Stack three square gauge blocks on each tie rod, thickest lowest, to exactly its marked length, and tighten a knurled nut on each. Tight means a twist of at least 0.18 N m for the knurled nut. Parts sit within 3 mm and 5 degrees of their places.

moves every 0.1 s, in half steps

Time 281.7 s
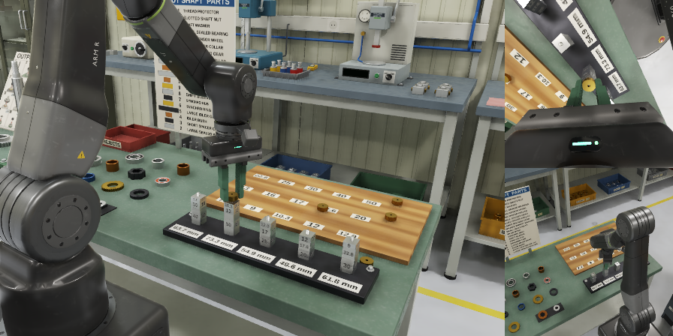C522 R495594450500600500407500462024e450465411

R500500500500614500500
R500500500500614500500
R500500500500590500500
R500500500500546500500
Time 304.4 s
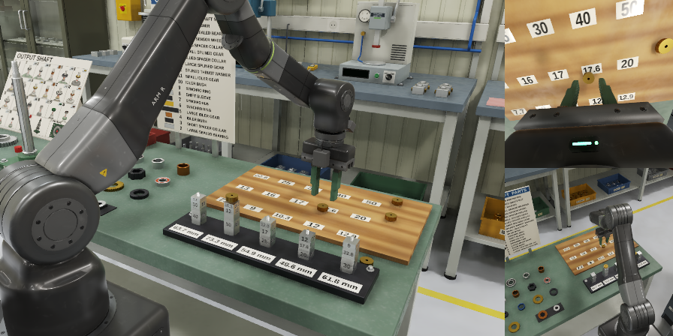C522 R548607479500600500581500442038e486492439

R498542499
R498530499
R498514500
hold
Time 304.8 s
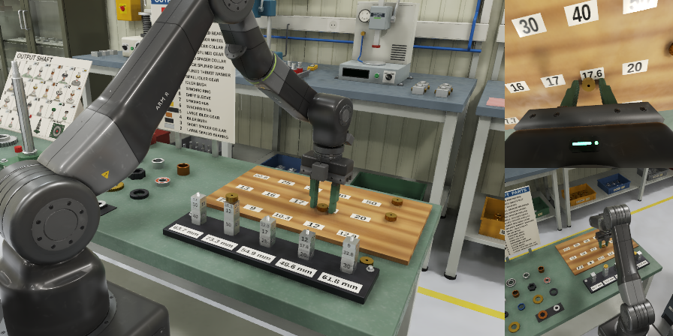C522 R548614479500600500581500442038e488495441

hold
R498498499500500500463
hold
hold
hold
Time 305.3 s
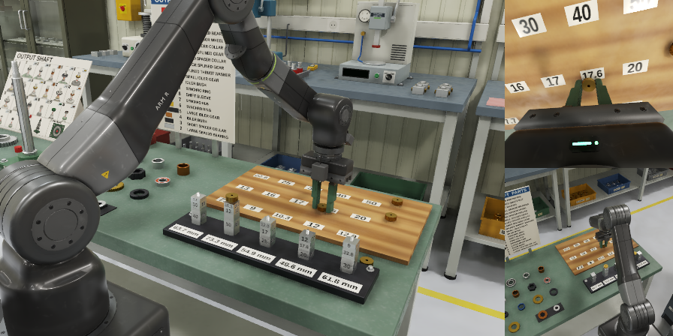C522 R548614479500600500581500442025e488495441

hold
hold
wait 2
R495484495500484500500
R491470488500464500500
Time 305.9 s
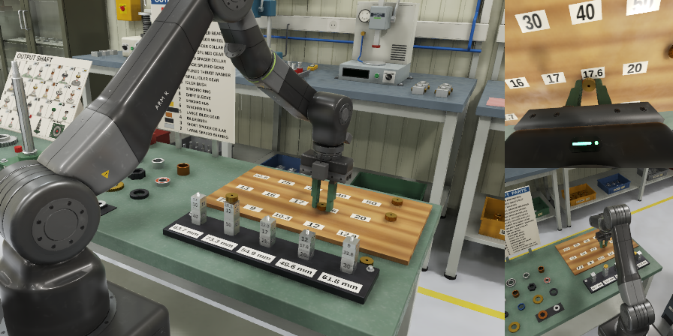C522 R547612479499600500586500449025e488495441

R480464478500442500500
R471468468500424500500
R462470458500416500500
R456470449500416500500
